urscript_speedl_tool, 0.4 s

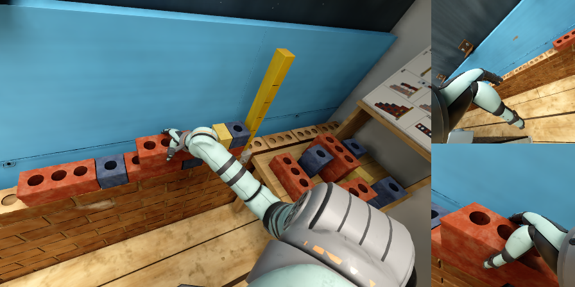R -64 552 448, -40 92 -1, -35 -14 93, 81, tips 13 -6 104, 18 92 101, 3 87 105. L -447 123 -300, 0 100 0, 74 0 -67, 81, tips 13 10 103, 18 -89 104, 3 -90 105. Base. Head -49 38. Camera 1242, 15 73 66, 98 -21 0

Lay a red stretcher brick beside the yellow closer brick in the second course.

speedl(in_tool([0.013, 0.005, -0.034, 0.00, 0.00, 0.00]), a=5) # right
rq_move(42) # right
set_thumb([0.000, 0.000, 0.000]) # right
set_index([0.000, 0.000, 0.000]) # right
set_middle([0.000, 0.000, 0.000]) # right
speedl(in_tool([0.002, -0.001, -0.001, 0.00, 0.00, 0.00]), a=5) # left
rq_move(0) # left
set_thumb([0.000, 0.000, 0.000]) # left
set_index([0.000, 0.000, 0.000]) # left
set_middle([0.000, 0.000, 0.000]) # left
set_base([0.000, 0.000, 0.000])
set_head([0.00, 0.00])
